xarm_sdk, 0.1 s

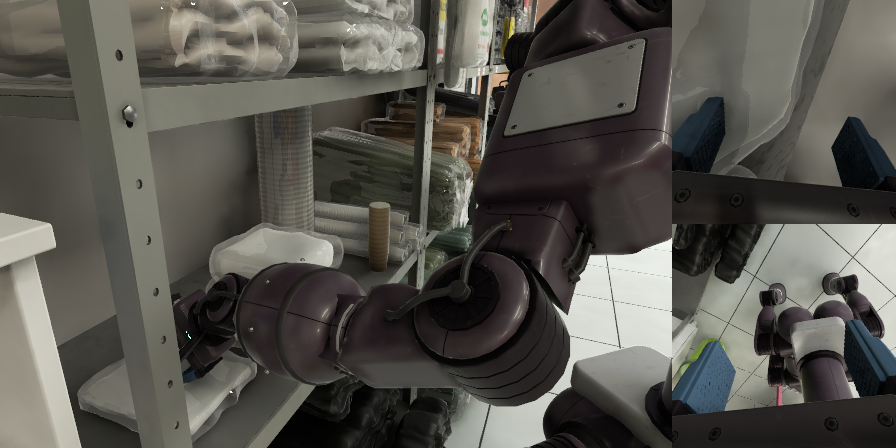R 454 68 315, 0 0 -100, 0 -100 0, 94. L 354 750 72, 56 58 -59, 40 43 81, 92. Camera -293 700 474, 89 -30 -33, -32 -95 -1
right.set_servo_cartesian([453.6, 68.1, 314.5, -179.9, 0.2, 0.0])
right.set_gripper_position(850)
left.set_servo_cartesian([354.1, 749.6, 72.0, 126.1, 0.6, 136.7])
left.set_gripper_position(836)

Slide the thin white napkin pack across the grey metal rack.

right.set_servo_cartesian([453.8, 68.4, 314.2, -179.9, 0.2, 0.0])
left.set_servo_cartesian([323.5, 715.7, 69.0, 126.5, 0.5, 136.6])
left.set_gripper_position(850)
